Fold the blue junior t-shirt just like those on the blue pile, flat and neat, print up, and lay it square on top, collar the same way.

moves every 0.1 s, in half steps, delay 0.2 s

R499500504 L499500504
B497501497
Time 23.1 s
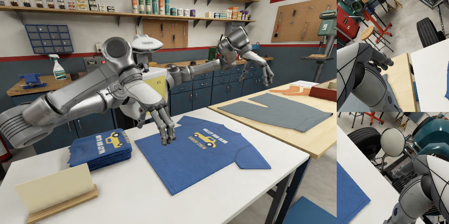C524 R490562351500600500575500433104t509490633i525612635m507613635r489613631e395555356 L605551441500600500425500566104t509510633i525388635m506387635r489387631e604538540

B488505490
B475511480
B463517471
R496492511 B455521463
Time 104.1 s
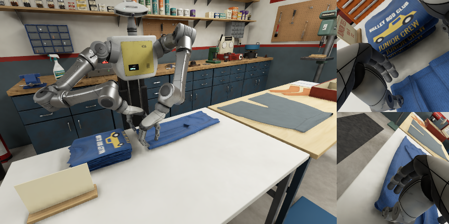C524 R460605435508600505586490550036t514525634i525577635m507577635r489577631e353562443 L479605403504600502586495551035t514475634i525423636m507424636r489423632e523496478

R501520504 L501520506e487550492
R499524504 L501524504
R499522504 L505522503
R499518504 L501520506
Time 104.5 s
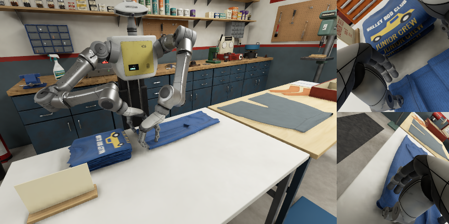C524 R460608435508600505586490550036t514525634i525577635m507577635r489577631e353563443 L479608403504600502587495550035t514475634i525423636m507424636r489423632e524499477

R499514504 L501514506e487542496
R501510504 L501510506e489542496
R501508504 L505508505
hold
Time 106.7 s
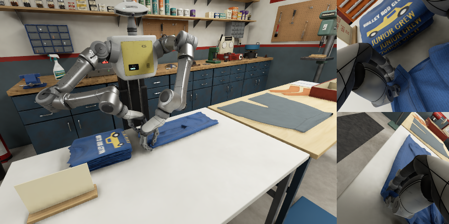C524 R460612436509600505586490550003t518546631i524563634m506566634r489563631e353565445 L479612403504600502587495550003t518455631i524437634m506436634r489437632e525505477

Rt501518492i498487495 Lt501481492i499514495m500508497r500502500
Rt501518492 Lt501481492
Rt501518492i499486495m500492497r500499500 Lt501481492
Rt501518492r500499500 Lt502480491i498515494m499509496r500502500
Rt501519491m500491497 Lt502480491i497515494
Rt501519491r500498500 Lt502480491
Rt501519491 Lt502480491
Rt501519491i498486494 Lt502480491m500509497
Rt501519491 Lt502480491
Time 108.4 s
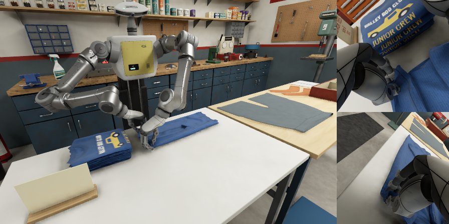C524 R460611435508600505586490550002t518546632i525563635m507565635r489560632e353565445 L478611403503600502586497550001t518454632i524437635m506438635r489443632e526505478

R507458507497500507500t502521491 L509458509497500507500t502479490e515502506
R512452510495500509500t502521490r500499499 L514454512497500507500t502479490e515496506
R514448512495500509500t502522490m500489496r500498499 L516450514497500508500t502479490e515490506
R520444513495500509500t502522490 L520446513495500509500t502479490
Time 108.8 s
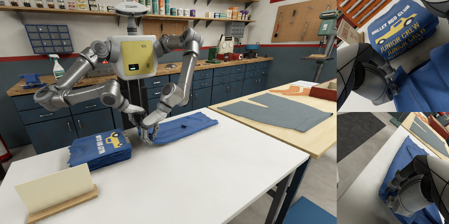C524 R460605436505600503586495550001t518546632i526562635m506565636r489559632e354562442 L479605403500600500586500550001t518454632i524437635m507438635r489443632e533502480

R525446517495500509500t502522490 L525446517495500509500t502479490
R529448520494500511500t502522490i497484494 L529448520495500509500t502479490
R532448522494500511500t502523490m499489495 L533450521495500509500t502479490
R536450523495498509500t502523490 L536454523495500509500t502479490
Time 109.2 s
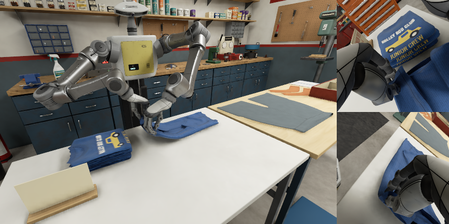C524 R465592438497600498587503550001t518546632i526561635m507565636r489557631e360557435 L484592406494600496586508550001t518454632i524437635m507438635r489443632e542495485

R538454525495498509500t502523489m499488495r500499500 L538456525498500510500t502479490
R541458528495500509500t502523489 L543458528497500508500t502479490
R545460530495500509500t502523489i495484493 L545460530495500509500t502479490
R549462531495500509500t502523489r500499500 L547464531495500509500t502479490
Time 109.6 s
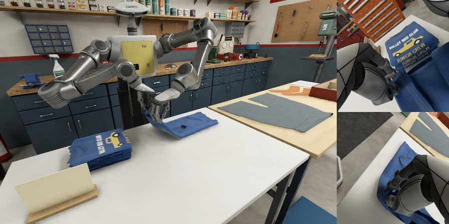C524 R472581443490599494586512550000t518546632i527560635m506562635r489557631e373552428 L491581410487599492586515550000t518454632i524437635m507438635r489443632e553490492

R551464533496500511500t502523489 L549468533497500508500t502479490
R551470533495500509500t502523489 L551470533497500508500t502479490
R554474535495500509500t502523489 L553474533495500509500t502479490
R556476536493500509500t502523489e578488495 L556478534495500509500t502479490
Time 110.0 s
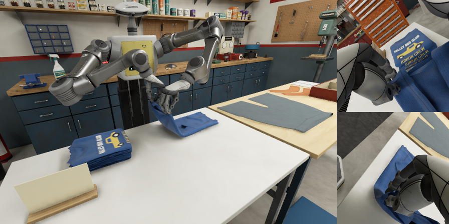C524 R482573448483598490585520550000t518546632i524561635m506561635r489556631e390547423 L501573416481598488584522549000t518454632i524437635m507438635r489443632e564487502

R558480536493500509500t502523489 L558482536495500509500t502479490
R558486536495500509500t502523489 L558488536495500509500t502479490
R558490536495500509500t502523489 L558490536496500511500t502479490
R558492538495500509500t502523489 L558494536498500510500t502479490
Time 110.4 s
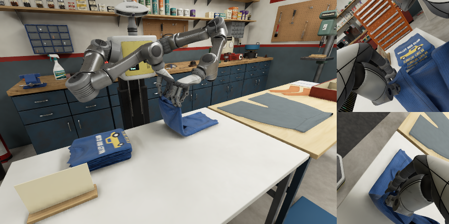C524 R492569454477596486583527549000t518546632i524561635m506561635r489556631e409543421 L511569422476596485583529548000t518454632i524437635m507438635r489443632e575488514

R558496538493500507500t502523489 L558498538497500508500t502479490
R558502538493500507500t502523489 L558504538495500509500t502479491
R558506536495500509500t502523489 L558508536495500509500t502479491
R558510536495500509500t502523489 L560510534495500509500t502479491
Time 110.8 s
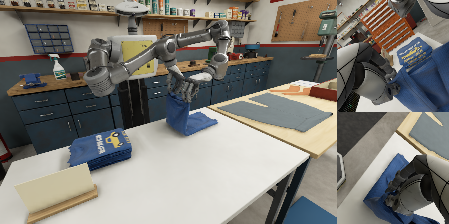C524 R506567462469593482581536547000t518546632i524561635m506561635r489556631e427539424 L525567430468593481580537547000t518454631i524437635m507438635r489443632e583491525

R556514536495500507500t502523489 L558514534495500509500t502479490m499510496r500501500
R554518535493500507500t502523489 L554520535495500509500t502479490
R551524533493500509500t502523489 L551524533495500507500t502479490
R551526533495500507500t502523489e549490529 L551526531495500507500t502479490i499518493e503530504
